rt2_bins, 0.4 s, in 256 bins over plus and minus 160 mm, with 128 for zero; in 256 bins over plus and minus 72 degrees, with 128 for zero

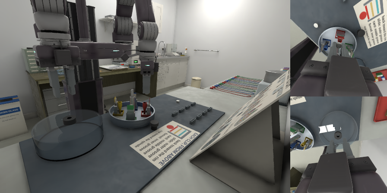R 384 -273 1001, 0 0 -100, 0 -100 0, 28. L 424 25 957, 0 1 -100, 72 -69 -1, 17. Base. Camera 815 -388 1129, -65 68 -34, 72 70 3

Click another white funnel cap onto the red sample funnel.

0 128 128 128 128 128 128 178 128 123 115 128 128 126 227 128 128 128
